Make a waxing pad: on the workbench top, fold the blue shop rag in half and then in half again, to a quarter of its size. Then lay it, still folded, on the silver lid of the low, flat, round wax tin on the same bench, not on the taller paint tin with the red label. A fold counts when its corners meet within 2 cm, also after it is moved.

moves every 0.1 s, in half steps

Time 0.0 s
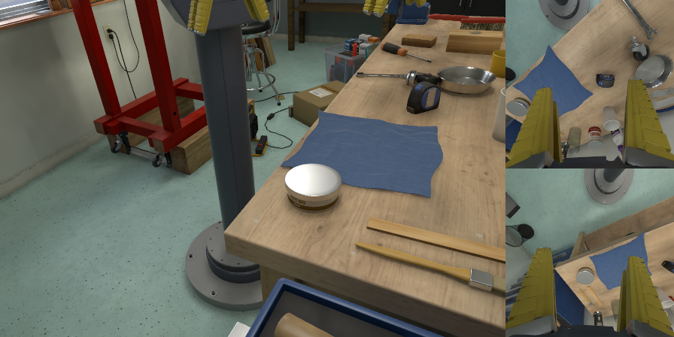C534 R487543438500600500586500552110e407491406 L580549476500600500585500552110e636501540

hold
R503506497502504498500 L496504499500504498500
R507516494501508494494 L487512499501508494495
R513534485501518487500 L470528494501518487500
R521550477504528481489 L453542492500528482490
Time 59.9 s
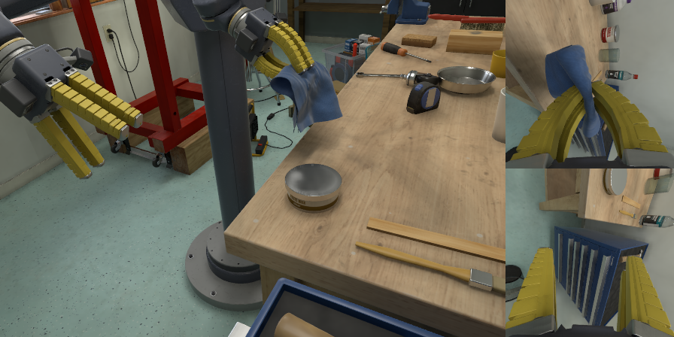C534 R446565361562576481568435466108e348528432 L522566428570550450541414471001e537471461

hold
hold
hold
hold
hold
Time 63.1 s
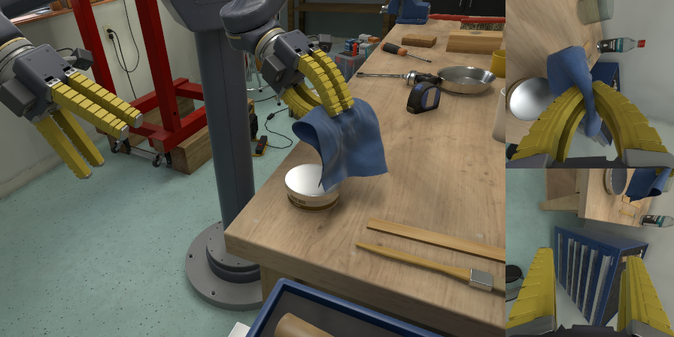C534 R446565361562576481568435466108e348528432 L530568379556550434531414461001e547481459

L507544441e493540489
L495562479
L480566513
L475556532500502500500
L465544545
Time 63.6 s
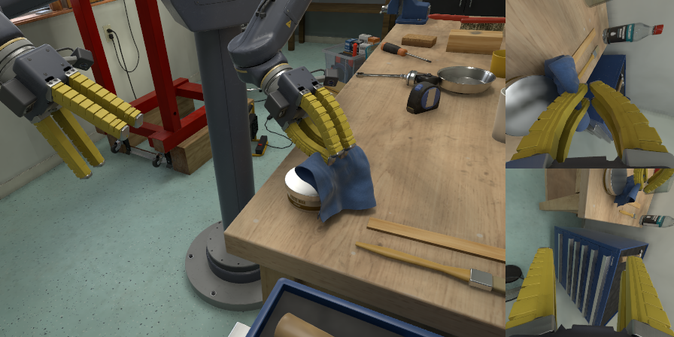C534 R446565361562576481568435466108e348528432 L529581375552550431529413460001e544491456

L464536549
L464530549
L465524547e479508497
L468518542e491512498
L473514535e491512498
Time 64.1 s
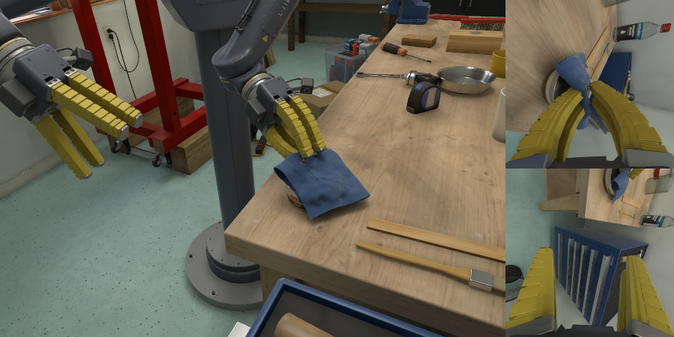C534 R446565361562576481568435466108e348528432 L520589387552550430529413460001e538493455

L479510527
L484506520
L492504512
hold
hold
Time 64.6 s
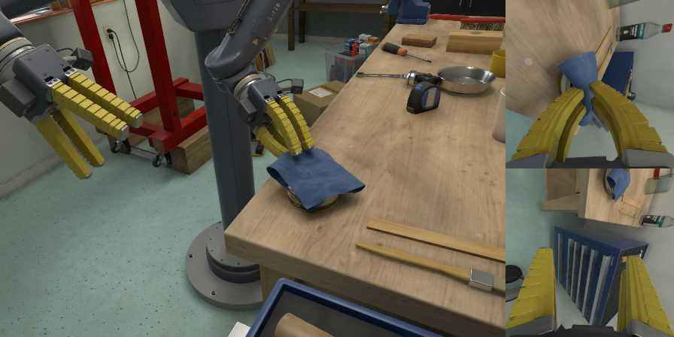C534 R446565361562576481568435466108e348528432 L516590391552550431529413460001e536494455

hold
L500498500500500500520
L500496498500500500538
L502492498505500503500
L503490497508500506540
L503488497512500508540
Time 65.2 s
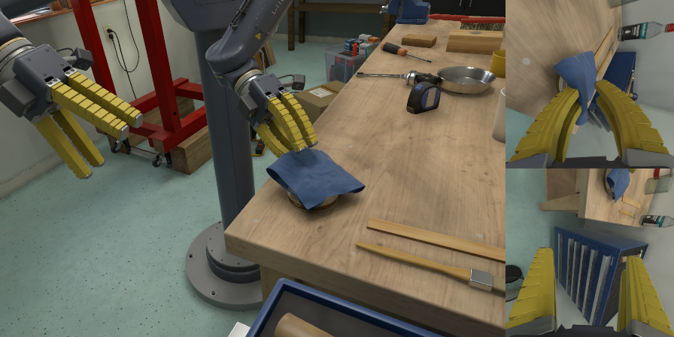C534 R446565361562576481568435466108e348528432 L517589391550554432532416457026e538493455

L502488498512500510528
L500490500515500511500
L500494502515500511500
L495504505
L492514510503500503500
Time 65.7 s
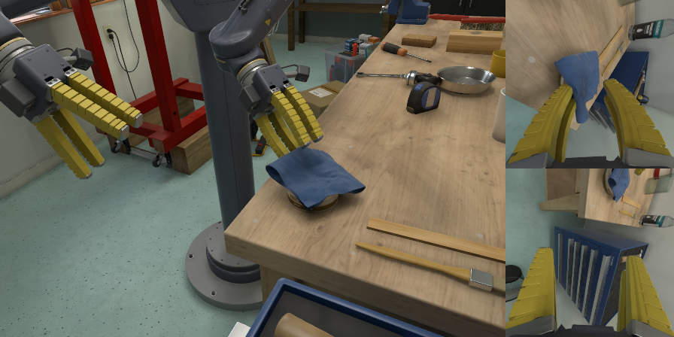C534 R446565361562576481568435466108e348528432 L516588392546564438538423448048e545490457

L487524515
L487526517
L486524520
L484516522e491512496
L478508530e487504499
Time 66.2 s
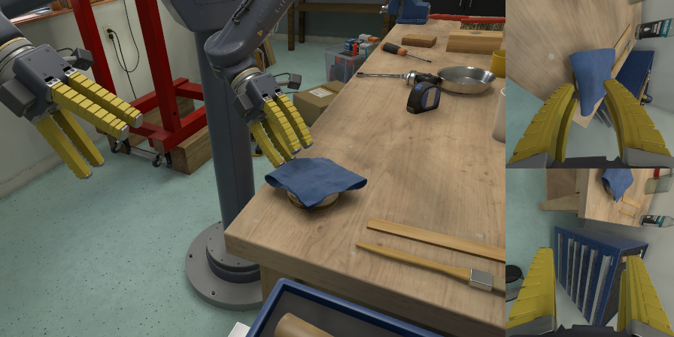C534 R446565361562576481568435466108e348528432 L512593397546564438538423448048e542494456

L473502535e481496498
L470496540e477490499
L472490539500500500513
L474478539
L473462535502500500538
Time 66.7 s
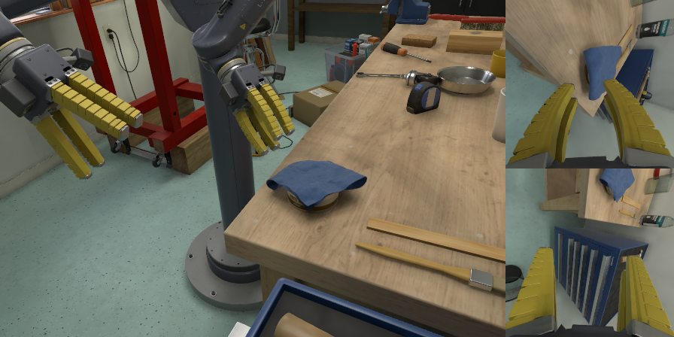C534 R446565361562576481568435466108e348528432 L505590407545564438538423448048e537490456

L476440532
L478428530500500500540e493440514
L479428527500500500540e495444515
L483438522500500500533e495452515
L489456515e494464512
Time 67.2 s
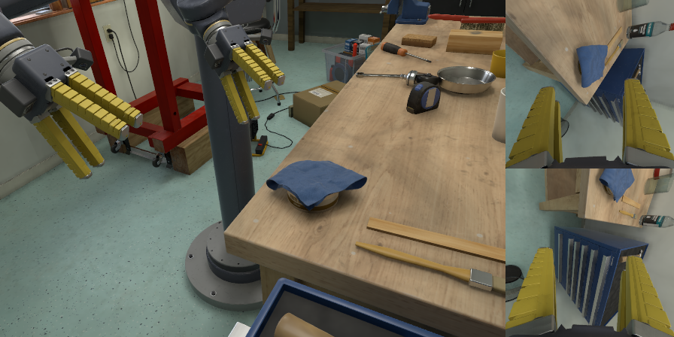C534 R446565361562576481568435466108e348528432 L500573414545564438538423448109e535476459

L494472510e497478507
hold
L500496500
hold
hold
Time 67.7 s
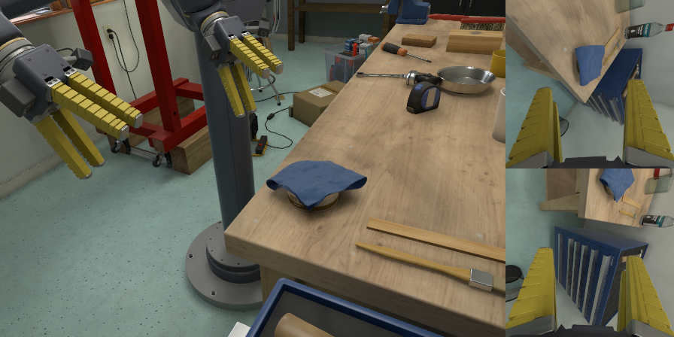C534 R446565361562576481568435466108e348528432 L499570415545564438538423448110e534473460

hold
hold
hold
hold
hold
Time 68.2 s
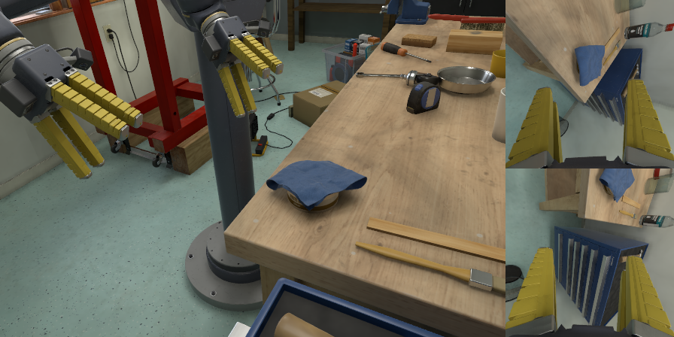C534 R446565361562576481568435466108e348528432 L499570415545564438538423448110e534473460

done
